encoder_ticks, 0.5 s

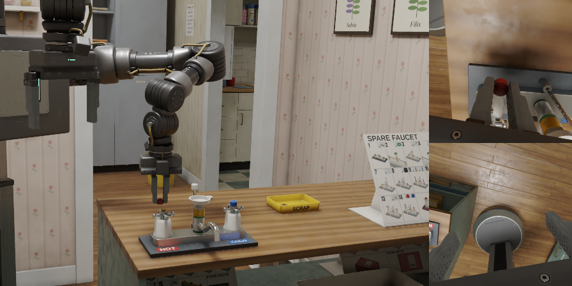R joints 130 6 -128 71 -74 47 148, 599 -157 397, 0 0 -100, 0 -100 0, 110. L joints 99 43 -117 131 -70 -9 -41, 394 282 113, 1 0 -100, 58 81 1, 18. Torso joints 767. Base. Camera 1434 -717 550, -64 75 -19, 76 65 4
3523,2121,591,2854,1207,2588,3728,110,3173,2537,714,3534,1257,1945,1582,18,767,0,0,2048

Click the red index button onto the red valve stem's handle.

3523,2120,593,2856,1207,2586,3731,110,3216,2444,755,3415,1243,2054,1568,9,767,0,0,2048
